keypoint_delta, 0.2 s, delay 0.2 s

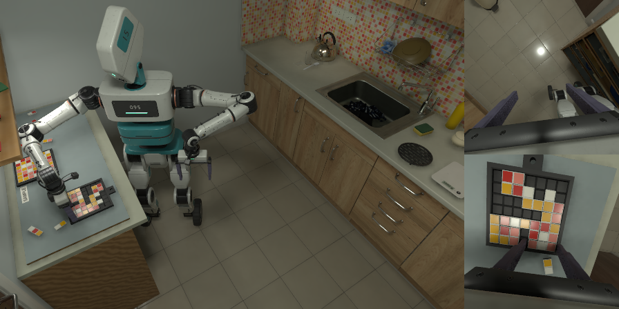R -733 1212 806, 0 100 0, 54 0 -84, 82. L -170 1150 967, 0 100 0, -100 0 -2, 128. Base. Camera 1256, 1 72 70, 100 -1 0

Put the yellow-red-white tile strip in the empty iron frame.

R475479477535500472466499526 L500500500 B500500500
